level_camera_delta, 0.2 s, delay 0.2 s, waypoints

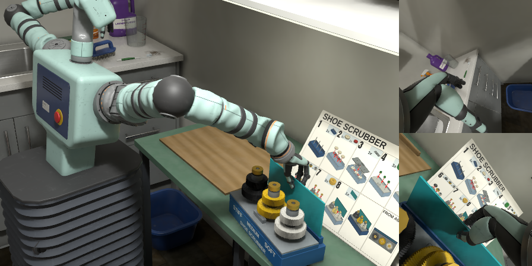R 277 707 1104, 5 100 -5, 92 -3 40, 0, tips 13 33 104, 18 45 105, 4 46 105. L -369 519 1930, 0 100 0, -19 0 -98, 81, tips 13 10 103, 18 -89 104, 3 -90 105. Base. Camera 862, 1 45 89, 100 -2 0

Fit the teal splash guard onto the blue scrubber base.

R500509498t501509497i500494498m499497498 L499501501500500500500 B500500499
